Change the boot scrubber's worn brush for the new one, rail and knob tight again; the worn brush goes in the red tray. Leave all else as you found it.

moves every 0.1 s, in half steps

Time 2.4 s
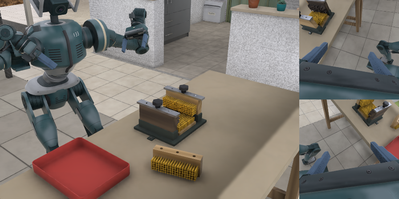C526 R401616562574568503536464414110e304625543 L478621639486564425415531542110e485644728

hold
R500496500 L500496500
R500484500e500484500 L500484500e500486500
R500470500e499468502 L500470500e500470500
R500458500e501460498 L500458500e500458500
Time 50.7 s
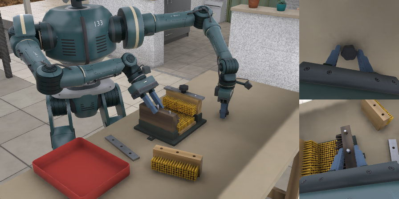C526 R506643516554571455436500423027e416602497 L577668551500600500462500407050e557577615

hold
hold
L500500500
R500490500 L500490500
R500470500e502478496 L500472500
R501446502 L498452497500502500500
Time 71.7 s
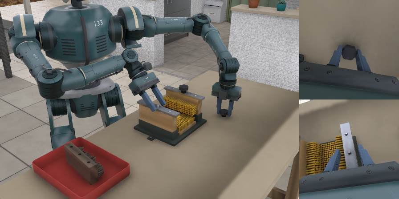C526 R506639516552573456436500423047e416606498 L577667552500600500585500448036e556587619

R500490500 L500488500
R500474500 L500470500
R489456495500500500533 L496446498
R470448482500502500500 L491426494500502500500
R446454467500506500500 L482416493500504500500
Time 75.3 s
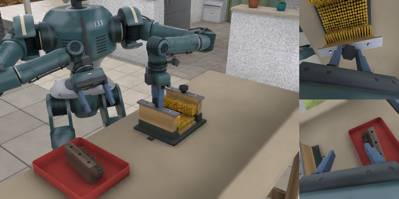C526 R458624487542573446421500439080e369602484 L505636517500600500543500410036e554592572

L500504500500596500500
L500504500500616500500
L500504500500618500500e501494502
L500504500500618500500
L500504500500620500500
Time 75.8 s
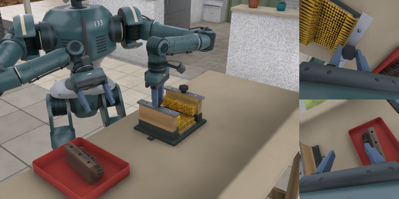C526 R458624487542573446421500439080e369601484 L505636516500600500449500414036e554591572

L500504500500620500500
L500504500502620499500
L500504500502618499500
L501504502502618499500
L501504502502620499500e501496502
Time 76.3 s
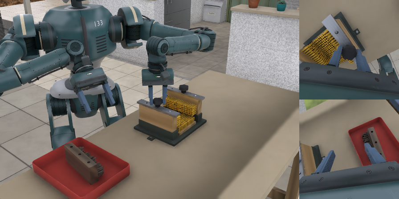C526 R458624487542573446421500439080e369601484 L505636516500600499400500505036e554592573

L501504502502620499500
L501504502502616499500
L501504502502618499500
L501504502502618499500
L501504502502620499500
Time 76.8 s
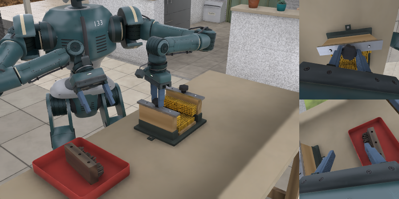C526 R458624487542573446421500439080e369601484 L505636516500600500459500591036e554591573

L503504500502618499500e500496500
L503504500502620499500
L503504500502618499500
L503504500502618499500
L503504500502618499500
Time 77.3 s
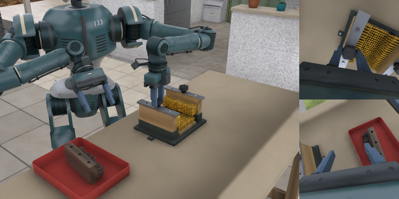C526 R458624487542573446421500439080e369601484 L505636516500600499561501579036e554591573

L502504499502618499500e500494497
Re502496499 L502504499502618499500
L502504499502618499500
L502504499502620499500
L502504499502612499511
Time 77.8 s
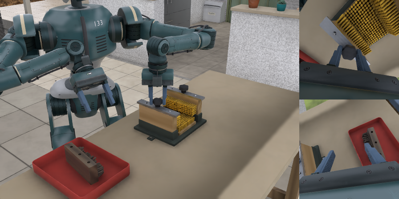C526 R458624487542573446421500439080e369601484 L505636517499600500599501483036e554590573

L502504499500570497500
L500502500499526498500
hold
L500498500500492500500
L500500500500450500500
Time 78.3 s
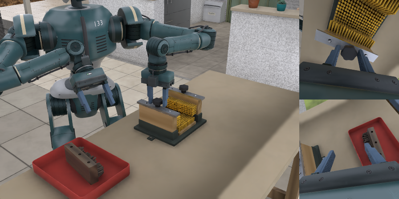C526 R458624487542573446421500439080e369601484 L505636516500600500589500455047e554590573

L500500500500404500500
L500500500500384500500
L500500500500380500500
L500500500500380500500
L500500500500380500500e499498498
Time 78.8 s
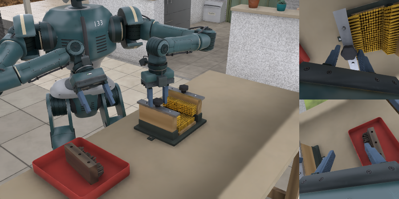C526 R458624487542573446421500439080e369601484 L505636516500600500586500551047e554591572

L500500500500380500500
L500500500499380498500
L500502500499378498500
L500500500497378500500
L500500500498380501500e502494503
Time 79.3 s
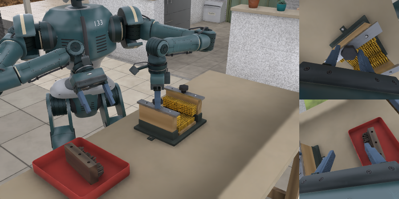C526 R458624487542573446421500439080e369601484 L505637516500600500491500600047e554591572

L500500500500382500500
L502500499500380500500
L500500500500378500500
L500500500500380500500
L500500500499380498500
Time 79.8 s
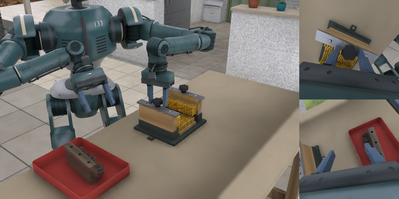C526 R458624487542573446421500439080e369601484 L506637516500600500407500536047e554591572

L500500500499382498500
L498500501499380498500
L500500500500380500500e501496502
L500500500498380501500
L500500500499380498500
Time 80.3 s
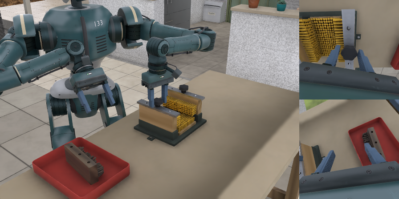C526 R458624487542573446421500439080e369601484 L506636516500600500427500432047e554591573

L500500500499380498500
L500500500500380500500
L500500500500388500460
L500500500500428500460
L500500500500474500460
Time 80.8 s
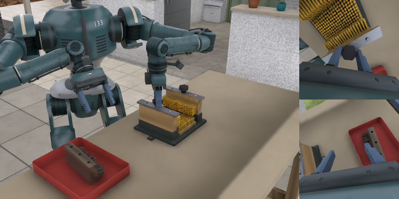C526 R458624487542573446421500439080e369601484 L505636516500600500514500401037e554593572

L500500500500496500490
L500500500500508500490
L500500500500550500490
L500500500500596500500e500494500
L500500500500618500500
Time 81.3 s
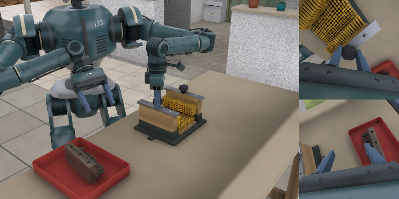C526 R458624487542573446421500439080e369601484 L505637516500600500481500402036e554592572

L500500500501620502500
L500500500501620502500
L500500500500620500500
L500500500500620500500e500494500
L500500500502620499500
